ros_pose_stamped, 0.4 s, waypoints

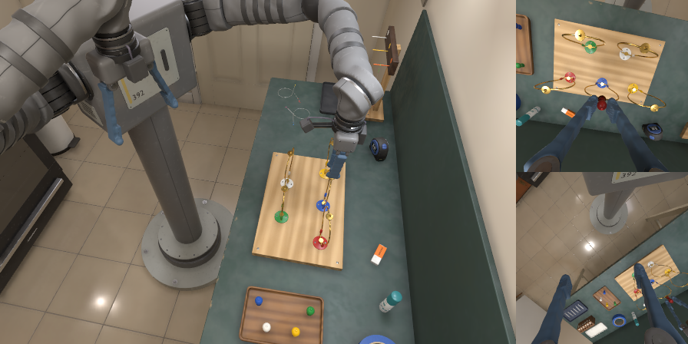R 306 -149 411, 0 0 -100, 0 100 0, 124. L 611 156 202, 0 0 -100, -50 86 0, 19. Camera 795 -373 863, -39 47 -79, 76 64 0
right_pose: {position: {x: 0.3057, y: -0.1491, z: 0.4107}, orientation: {x: -0.001, y: -1.000, z: -0.001, w: 0.000}}
right_gripper: {position: 0.1240}
left_pose: {position: {x: 0.6113, y: 0.1555, z: 0.2019}, orientation: {x: 0.260, y: -0.966, z: 0.002, w: 0.001}}
left_gripper: {position: 0.0185}

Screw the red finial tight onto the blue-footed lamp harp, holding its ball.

right_pose: {position: {x: 0.3057, y: -0.1490, z: 0.4107}, orientation: {x: -0.001, y: -1.000, z: -0.001, w: 0.000}}
left_pose: {position: {x: 0.6114, y: 0.1569, z: 0.2019}, orientation: {x: -0.036, y: -0.999, z: 0.001, w: -0.001}}
left_gripper: {position: 0.0286}
